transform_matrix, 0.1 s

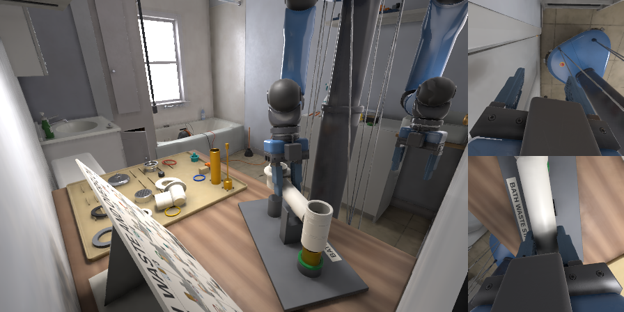R 534 -182 981, 22 13 -97, 51 -86 0, 37. L 308 154 971, 11 -3 -99, -64 -77 -5, 70. Base. Camera 1018 -164 1268, -88 -28 -39, -30 95 -1
right matrix: 0.830 0.512 0.221 0.534 0.495 -0.859 0.133 -0.182 0.258 -0.001 -0.966 0.981; gripper: 0.037
left matrix: 0.760 -0.640 0.115 0.308 -0.641 -0.767 -0.027 0.154 0.105 -0.053 -0.993 0.971; gripper: 0.070
base: 0.000 0.000 0.000

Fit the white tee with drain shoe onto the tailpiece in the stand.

right matrix: 0.829 0.513 0.223 0.534 0.495 -0.858 0.135 -0.183 0.260 -0.001 -0.966 0.971; gripper: 0.000
left matrix: 0.760 -0.640 0.115 0.308 -0.641 -0.767 -0.027 0.154 0.106 -0.053 -0.993 0.971
